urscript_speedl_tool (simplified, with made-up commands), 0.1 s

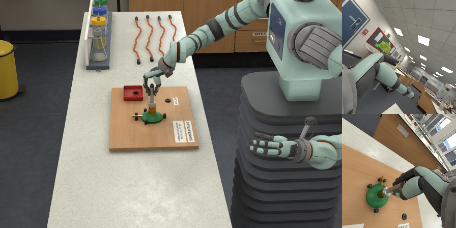R -57 1014 1887, 1 100 -1, -92 1 40, 5, tips 11 29 104, 20 48 106, 5 47 105. L 229 797 1234, -95 -11 29, 25 30 92, 81, tips 13 10 103, 18 -89 104, 3 -89 105. Base. Camera 1145, 1 51 86, 100 -1 0

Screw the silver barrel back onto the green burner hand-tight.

right: speedl(in_tool([0.000, 0.000, 0.000, -0.02, 0.02, 1.55]), a=5)
right: rq_move(255)
right: set_thumb([0.011, 0.002, 0.000])
right: set_index([0.000, 0.000, 0.000])
right: set_middle([0.000, 0.000, 0.000])
left: speedl(in_tool([0.000, 0.000, 0.000, 0.00, 0.00, 0.00]), a=5)
left: rq_move(0)
left: set_thumb([0.000, 0.000, 0.000])
left: set_index([0.000, 0.000, 0.000])
left: set_middle([0.000, 0.000, 0.000])
set_base([0.000, 0.000, 0.00])
